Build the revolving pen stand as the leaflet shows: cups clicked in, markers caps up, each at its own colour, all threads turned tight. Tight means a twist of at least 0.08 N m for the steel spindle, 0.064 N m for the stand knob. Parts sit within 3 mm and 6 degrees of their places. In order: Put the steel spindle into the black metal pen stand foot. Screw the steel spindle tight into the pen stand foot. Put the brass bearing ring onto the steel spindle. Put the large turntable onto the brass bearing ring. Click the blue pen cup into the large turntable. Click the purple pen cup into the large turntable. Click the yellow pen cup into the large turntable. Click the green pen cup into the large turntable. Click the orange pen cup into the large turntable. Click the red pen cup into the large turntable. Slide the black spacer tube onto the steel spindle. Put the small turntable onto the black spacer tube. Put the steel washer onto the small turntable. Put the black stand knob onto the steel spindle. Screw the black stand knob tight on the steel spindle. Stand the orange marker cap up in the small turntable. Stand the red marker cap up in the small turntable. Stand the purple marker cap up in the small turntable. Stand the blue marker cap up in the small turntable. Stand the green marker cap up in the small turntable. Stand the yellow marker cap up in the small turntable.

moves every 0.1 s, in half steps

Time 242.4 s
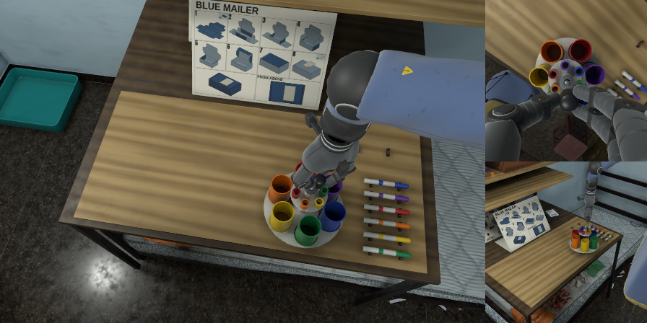C564 R541693332499600500591501541016t500481677i515519678m485521678e615557269

hold
Ri500495498m500493497
R498502498
R492518505e509534515
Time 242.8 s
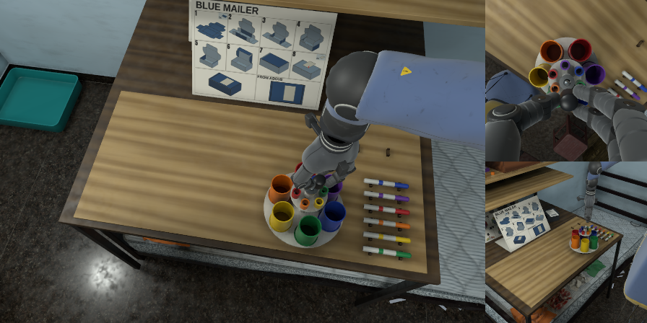C564 R541693332500600500591500540017t500481677i515519678m485521678e615557270

R489532509e514556525
R492536507e516560521
R494528502e515552513
Re512532503
